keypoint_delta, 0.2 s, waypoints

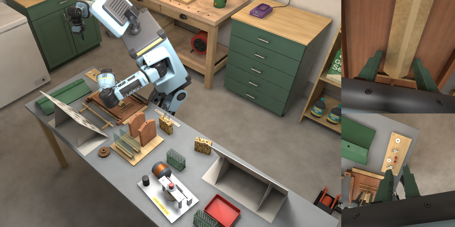R -669 1123 1856, 0 100 0, 18 0 98, 19. L -457 1410 1546, -1 100 0, -67 -1 -74, 56. Base. Camera 1440, -2 72 70, 100 3 0

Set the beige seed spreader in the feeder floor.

R500500499500500500500500500 L498439499504500502504498502 B499500500
